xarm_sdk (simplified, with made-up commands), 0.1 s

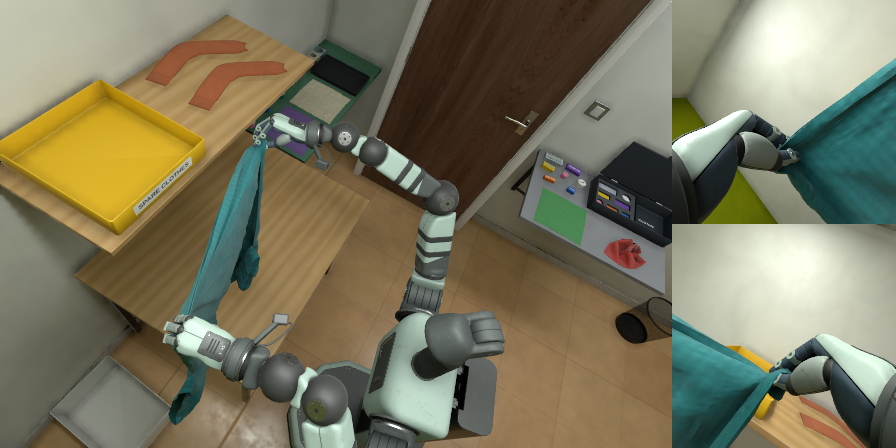R 613 -262 746, 63 39 -67, 75 -9 66, 0, tips 11 33 105, 18 41 105, 4 41 105, -10 39 102. L 554 173 755, 71 -13 -69, -70 -11 -70, 0, tips 13 -31 105, 18 -42 106, 3 -41 106, -11 -38 103. Base. Camera 366 315 1429, 1 -55 -83, -93 -32 20
right.set_servo_cartesian([612.6, -262.1, 746.3, 135.5, -20.4, 102.2])
right.set_gripper_position(0)
right.move_thumb(11.4, 33.0, 104.7)
right.move_index(18.3, 40.7, 105.0)
right.move_middle(4.0, 41.3, 105.0)
right.move_ring(-10.2, 38.6, 102.5)
left.set_servo_cartesian([553.6, 173.3, 755.2, -134.4, -9.8, -91.0])
left.set_gripper_position(0)
left.move_thumb(12.5, -31.1, 105.4)
left.move_index(17.9, -42.3, 105.6)
left.move_middle(3.1, -41.3, 106.1)
left.move_ring(-10.8, -38.1, 102.5)
base.move(0.0, 0.0, 0.0)

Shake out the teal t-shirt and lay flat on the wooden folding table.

right.set_servo_cartesian([615.7, -264.4, 744.8, 135.6, -20.4, 102.2])
right.move_thumb(18.1, 68.9, 83.7)
right.move_index(14.7, 19.6, 93.0)
right.move_middle(4.3, 30.6, 98.7)
right.move_ring(-10.2, 38.5, 102.5)
left.set_servo_cartesian([556.9, 172.3, 754.4, -134.6, -9.7, -90.9])
left.move_thumb(17.8, -68.9, 83.8)
left.move_index(15.0, -18.8, 92.7)
left.move_middle(4.9, -29.0, 98.9)
left.move_ring(-10.7, -38.7, 102.4)
base.move(0.1, -1.4, -0.1)
